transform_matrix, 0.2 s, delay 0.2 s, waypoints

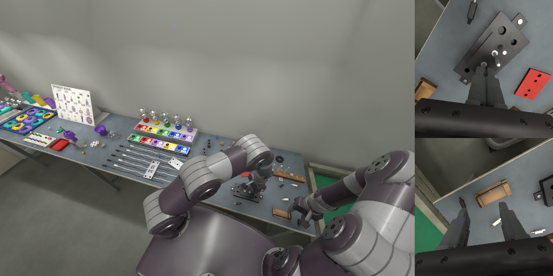R 326 -301 130, 0 1 -100, 18 98 1, 50. L 386 -90 80, -1 0 -100, 80 60 0, 5. Base. Camera 14 28 869, 60 26 -76, 39 -92 0
right matrix: -0.984 0.176 -0.002 0.326 0.176 0.984 0.010 -0.301 0.004 0.009 -1.000 0.130; gripper: 0.050
left matrix: -0.600 0.800 -0.005 0.386 0.800 0.600 0.002 -0.090 0.005 -0.003 -1.000 0.080; gripper: 0.005
base: 0.000 0.000 0.000

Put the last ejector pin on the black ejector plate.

right matrix: -0.987 0.163 -0.006 0.326 0.163 0.987 0.008 -0.300 0.007 0.007 -1.000 0.130
left matrix: -0.600 0.800 -0.007 0.385 0.800 0.600 -0.001 -0.090 0.003 -0.007 -1.000 0.079; gripper: 0.045
